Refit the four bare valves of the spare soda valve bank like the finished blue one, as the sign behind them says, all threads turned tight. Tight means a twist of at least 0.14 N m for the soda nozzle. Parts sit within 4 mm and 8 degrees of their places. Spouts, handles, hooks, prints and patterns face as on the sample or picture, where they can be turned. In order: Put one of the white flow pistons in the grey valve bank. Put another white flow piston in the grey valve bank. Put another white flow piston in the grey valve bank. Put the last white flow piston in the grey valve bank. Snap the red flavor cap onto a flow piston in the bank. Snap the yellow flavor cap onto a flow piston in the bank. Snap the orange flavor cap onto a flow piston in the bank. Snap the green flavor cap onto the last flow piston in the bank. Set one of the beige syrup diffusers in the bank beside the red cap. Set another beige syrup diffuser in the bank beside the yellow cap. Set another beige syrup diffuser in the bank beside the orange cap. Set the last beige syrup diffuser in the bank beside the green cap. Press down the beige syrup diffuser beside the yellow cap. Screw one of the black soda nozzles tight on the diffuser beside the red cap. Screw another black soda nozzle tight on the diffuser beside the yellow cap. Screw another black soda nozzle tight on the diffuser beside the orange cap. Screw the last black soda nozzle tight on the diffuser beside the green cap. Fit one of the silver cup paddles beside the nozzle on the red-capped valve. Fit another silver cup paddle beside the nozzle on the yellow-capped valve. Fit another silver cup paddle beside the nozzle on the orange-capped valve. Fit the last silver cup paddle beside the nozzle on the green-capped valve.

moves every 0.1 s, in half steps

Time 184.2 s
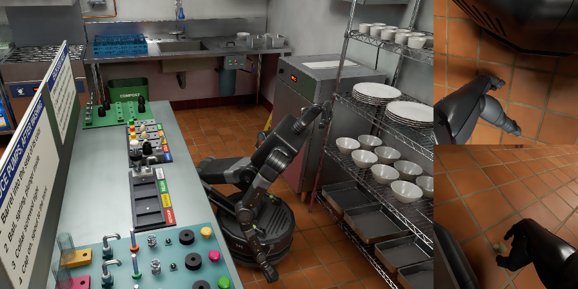C530 R590912574503593538572524435026t515518625i515575625m506544574r490540566l479539559e542791580 L557893753435568533439427531096t515512623i521394624m504394625r487393622l472396602e590767742

hold
hold
hold
R502518501500496500500
R502536501500490500500
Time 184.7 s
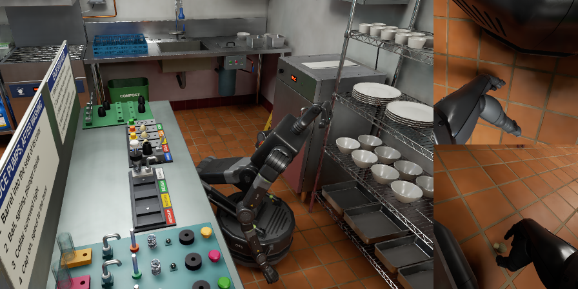C530 R589915574502593537573524436026t515518625i515575626m506544574r490540566l478539560e544792580 L557893753435568533439427531096t515512623i521394624m504394625r487393622l472396602e590767742

R504538502
R502528501
R502518501
R500510500
